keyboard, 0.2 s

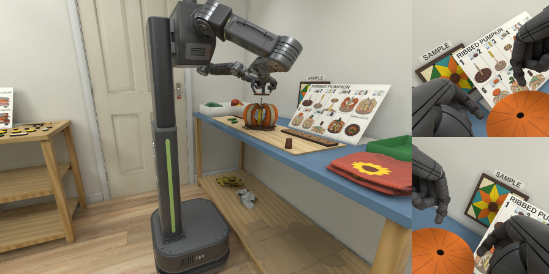R 354 64 1134, 7 92 38, 88 -24 42, 22, tips 12 15 104, 13 63 105, 5 37 62, -8 33 55, -18 33 50. L 331 63 1220, 24 93 -26, -97 23 -8, 21, tips 12 -16 104, 13 -63 105, 5 -36 63, -9 -34 55, -18 -33 50. Base. Camera 1088, 0 28 96, 100 1 0

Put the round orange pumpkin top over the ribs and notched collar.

R> i1 l1 x15 L> a1 r1 s1 i1 l1 x15
